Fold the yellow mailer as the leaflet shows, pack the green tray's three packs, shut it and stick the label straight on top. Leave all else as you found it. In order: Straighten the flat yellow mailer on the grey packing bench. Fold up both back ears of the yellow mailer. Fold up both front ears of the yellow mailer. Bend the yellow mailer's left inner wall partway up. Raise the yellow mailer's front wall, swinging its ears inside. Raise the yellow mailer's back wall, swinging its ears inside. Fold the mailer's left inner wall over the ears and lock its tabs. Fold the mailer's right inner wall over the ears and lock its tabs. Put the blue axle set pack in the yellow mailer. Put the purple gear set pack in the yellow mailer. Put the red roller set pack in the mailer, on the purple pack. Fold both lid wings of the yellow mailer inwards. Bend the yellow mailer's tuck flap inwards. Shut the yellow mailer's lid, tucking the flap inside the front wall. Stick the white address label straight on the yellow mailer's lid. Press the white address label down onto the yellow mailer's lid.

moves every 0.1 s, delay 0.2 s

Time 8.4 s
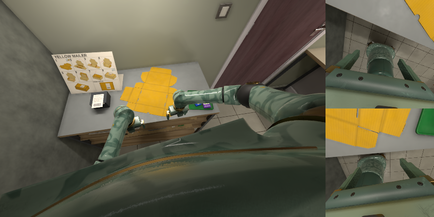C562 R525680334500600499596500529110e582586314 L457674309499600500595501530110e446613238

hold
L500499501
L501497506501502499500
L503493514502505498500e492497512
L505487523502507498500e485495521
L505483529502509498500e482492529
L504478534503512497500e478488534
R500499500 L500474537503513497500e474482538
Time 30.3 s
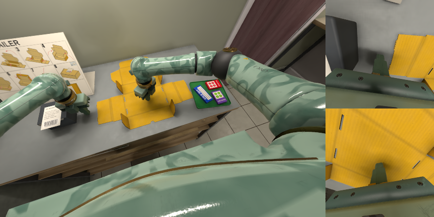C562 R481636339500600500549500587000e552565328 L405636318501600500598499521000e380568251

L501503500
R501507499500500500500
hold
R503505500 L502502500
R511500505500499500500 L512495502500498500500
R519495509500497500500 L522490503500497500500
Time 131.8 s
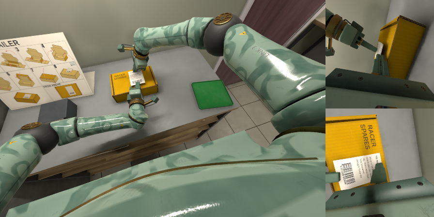C562 R462620377459590514470473591000e540545331 L469617354489517598505598484000e413583274

L500497499499500500509e498496503
L501498497
L503499493499500500506
L506498482
L509499474
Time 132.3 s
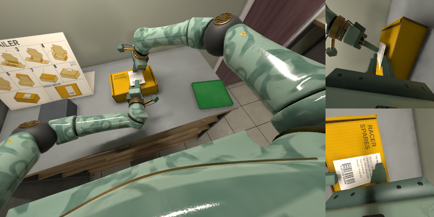C562 R462620377459590514470473591000e540545331 L469615354489517598505599484020e412582274

L506497481
hold
hold
hold
hold
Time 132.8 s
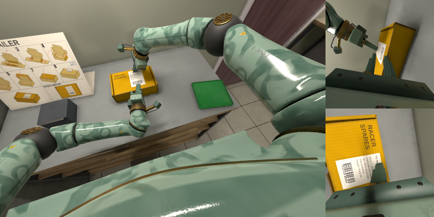C562 R462620377459590514470472591000e540545331 L472615345489518598505598483021e412586271

hold
L500500501
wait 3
R500497500 L480494493e480491494
R501491498 L459487486e460483485
R503492487 L450481483e453478480
R507499477e516483505 L451478485e455475478
R507507482 L453476488e457471477
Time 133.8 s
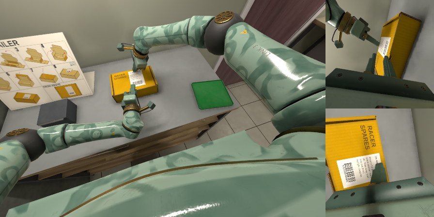C562 R462618376460590514470473592000e541544330 L463612342489518598505598483021e403582267

R503511493 L456476491e463470477
R500508499 L472485495
R500503499 L490495498
R500497499
R501492497
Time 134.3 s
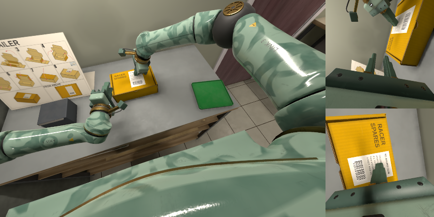C562 R464620370460590515471472591000e545540332 L441601337489518598505598483021e384569257

R504492487
R508498478
R506507483
R502511493
R500509499
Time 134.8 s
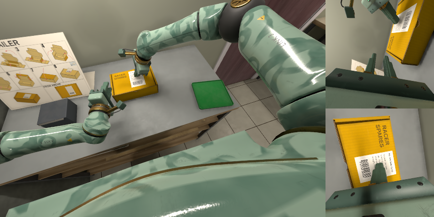C562 R466618365460590514470472591000e548536333 L441601337489517598505598483021e384569257

R500503500
R500497500
R501491497
R504492486e506484500
R508499476e506484500
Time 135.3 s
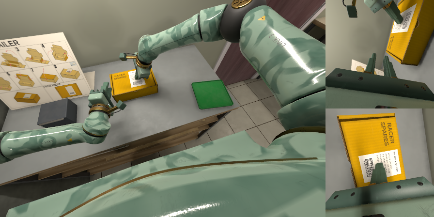C562 R466620363460590514470473592000e548537333 L441601337489517598505598483021e384569257

R506507482e503494500
R502511494e499504500
R500509499e498505500
hold
hold
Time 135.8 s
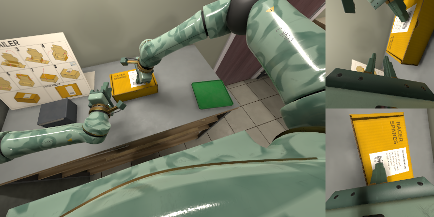C562 R469620357460590514471472592000e550532333 L441601337489517598505598483021e384569257

R500491499 L500500500500500500540
R502478500500499500540 L500500500500500500540
R507465503500499500540 L500499499500500500540
R515462506500500500540 L500499499500500500519
R525465512500500500540
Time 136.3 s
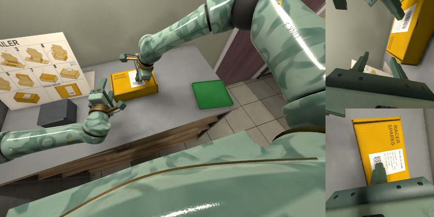C562 R469614357459590514470472591012e552529333 L441601337489518598505598483073e384569256

R535473516500500500540e535485497
R540480518e537490496
R539486517
R525493511
hold
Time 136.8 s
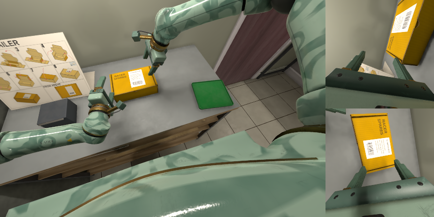C562 R486599364459590514470472591080e568520332 L441601337489518598505598483080e384568256

R500500500
hold
hold
hold
L501500499
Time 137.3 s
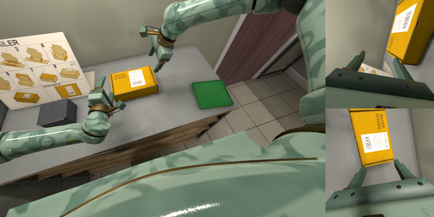C562 R490598366459590514470472591080e573521331 L441601337489518598505598483080e384569256

hold
hold
hold
hold
hold
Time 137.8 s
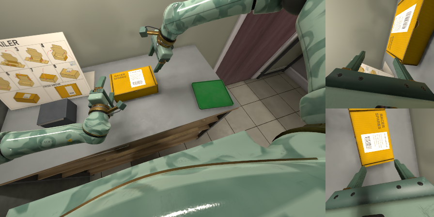C562 R490598366459590514470472591080e573521331 L441601337489518598505598483080e384569256

hold
hold
hold
hold
hold
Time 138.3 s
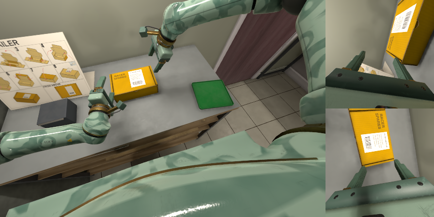C562 R490598366459590514470472591080e573521331 L441601337489518598505598483080e384569256

done
